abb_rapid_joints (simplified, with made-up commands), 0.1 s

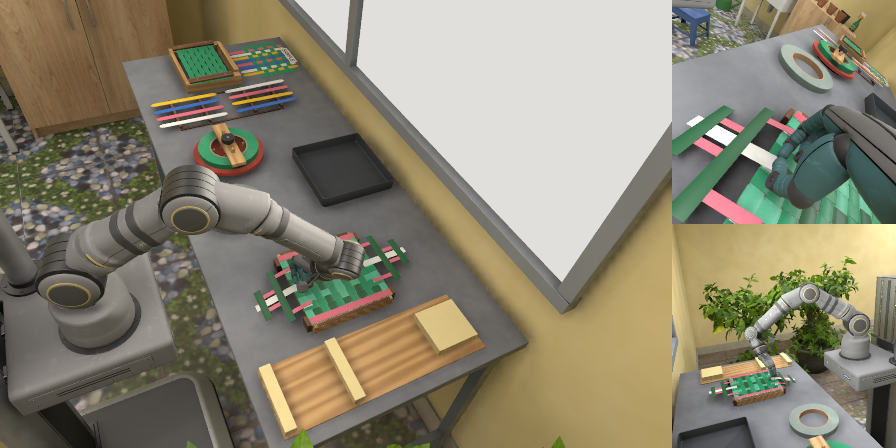R joints 17 48 -1 83 -148 -76 58, 458 -42 34, -20 -1 -98, -4 100 -1, 0, tips 15 32 90, 16 45 91, 5 37 61. Torso joints 523. Base. Camera 192 -639 945, 34 59 -73, 90 -44 7
MoveAbsJ [17.0,47.6,-1.2,82.7,-147.7,-76.5,58.5], v10, fine, tool0;
g_MoveTo 0.0;
Set_thumb [14.8,31.7,89.8];
Set_index [15.8,44.6,91.1];
Set_middle [5.4,36.5,61.1];
Set_torso [522.6];
Set_base [0.0,0.0,0.0];

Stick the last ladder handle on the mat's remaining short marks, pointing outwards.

MoveAbsJ [16.9,48.4,-1.2,82.3,-147.6,-76.1,58.3], v40, fine, tool0;
Set_thumb [14.8,31.7,90.8];
Set_index [15.7,47.4,92.1];
Set_middle [5.4,36.6,63.1];
Set_base [-0.1,-0.1,0.0];
